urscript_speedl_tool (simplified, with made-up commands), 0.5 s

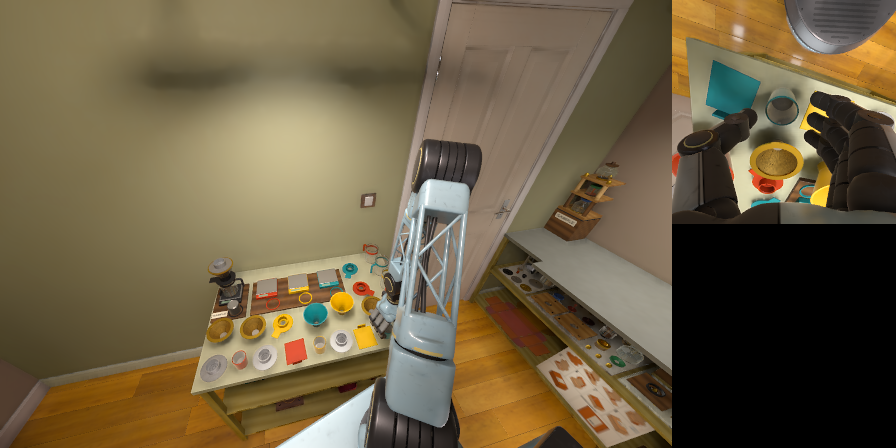R 226 913 543, 0 100 0, -89 0 -45, 68, tips 0 -49 176, 30 42 178, 0 42 178, -30 42 178. Base. Camera 1000, 0 58 82, 100 0 0

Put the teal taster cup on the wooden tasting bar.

speedl(in_tool([-0.007, -0.006, 0.049, 0.00, 0.00, 0.00]), a=5)
rq_move(146)
set_thumb([0.000, -0.009, 0.001])
set_index([0.000, 0.014, 0.001])
set_middle([0.000, 0.014, 0.001])
set_ring([0.000, 0.014, 0.001])
set_base([0.000, 0.000, 0.000])
